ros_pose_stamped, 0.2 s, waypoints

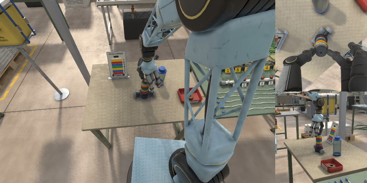R 561 196 197, 0 0 -100, -71 -71 0, 35, tips 0 -31 176, 30 94 176, 0 28 179, -30 97 176. Camera 12 209 827, 58 4 -82, 7 -100 0
pose: {position: {x: 0.5611, y: 0.1958, z: 0.1967}, orientation: {x: 0.924, y: -0.383, z: 0.000, w: 0.000}}
gripper: {position: 0.0351}
thumb: {thumb_x: 0.0000, thumb_y: -0.0306, thumb_z: 0.1762}
index: {index_x: 0.0303, index_y: 0.0941, index_z: 0.1759}
middle: {middle_x: 0.0000, middle_y: 0.0278, middle_z: 0.1788}
ring: {ring_x: -0.0303, ring_y: 0.0974, ring_z: 0.1757}

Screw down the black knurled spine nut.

pose: {position: {x: 0.5623, y: 0.1949, z: 0.1960}, orientation: {x: 0.943, y: -0.334, z: 0.000, w: 0.000}}
gripper: {position: 0.0364}
thumb: {thumb_x: 0.0000, thumb_y: -0.0316, thumb_z: 0.1762}
index: {index_x: 0.0303, index_y: 0.0962, index_z: 0.1749}
middle: {middle_x: 0.0000, middle_y: 0.0293, middle_z: 0.1783}
ring: {ring_x: -0.0303, ring_y: 0.0987, ring_z: 0.1748}
